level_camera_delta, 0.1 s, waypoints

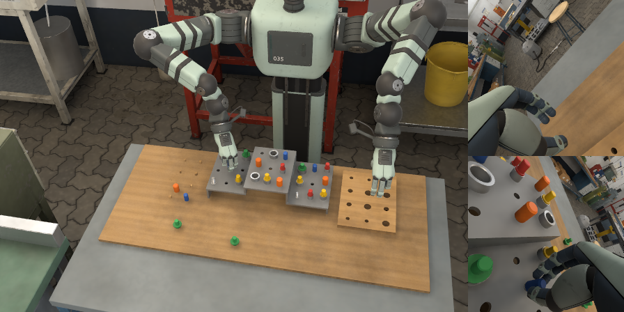R -96 1166 1117, -7 100 -1, 29 1 -96, 10, tips 12 26 105, 20 47 105, 5 50 105, -8 35 50. L 304 1049 896, -1 100 0, 14 0 99, 26, tips 12 -19 104, 20 -58 105, 5 -59 105, -8 -34 55. Base. Camera 2103, -5 71 70, 100 7 0

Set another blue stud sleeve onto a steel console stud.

R500493500500500500507t500495500i500506500m500505500r500500500 L499500500500500500501t500500500i500499500m500501500r500500500 B500500500
